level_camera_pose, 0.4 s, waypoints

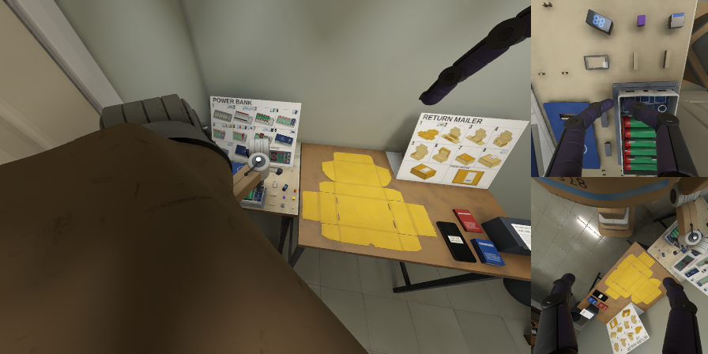R 202 84 106, 0 100 0, -50 0 87, 126, tips 0 -74 146, 0 74 147. L -19 652 452, 1 100 5, -15 5 -99, 13, tips 0 13 144, 0 -16 147. Base. Head 60 52. Camera 685, 0 79 61, 100 0 0
R550521277500600500450500587126t500500500i500500500 L495663363501600505485505401013t500500500i500500500 B500500500 E500500

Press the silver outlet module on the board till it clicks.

R551521277500600500450500587126 L495666363501600505485505401019t500505503 E500498
